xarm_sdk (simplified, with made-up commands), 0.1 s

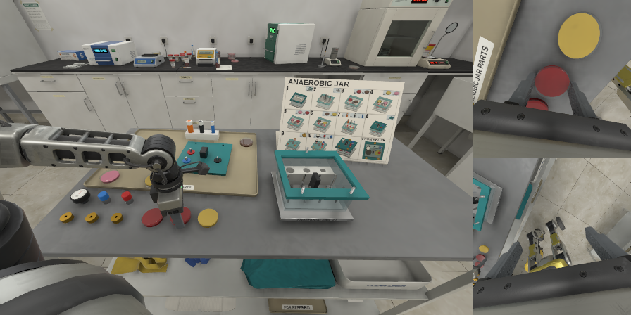R 330 -249 360, 0 0 -100, -29 -96 0, 110. L 287 326 23, 0 0 -100, -72 -70 1, 57. Base. Camera 115 43 451, 68 39 -62, 50 -86 0
right.set_servo_cartesian([329.8, -249.5, 360.1, -180.0, -0.1, -17.0])
right.set_gripper_position(850)
left.set_servo_cartesian([287.2, 325.8, 22.5, 179.7, 0.0, -45.8])
left.set_gripper_position(440)
base.move(0.0, 0.0, 0.0)

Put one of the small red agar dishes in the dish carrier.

right.set_servo_cartesian([329.7, -249.7, 360.1, -180.0, -0.1, -17.0])
left.set_servo_cartesian([302.3, 313.7, 50.5, 179.7, 0.0, -46.3])
left.set_gripper_position(418)
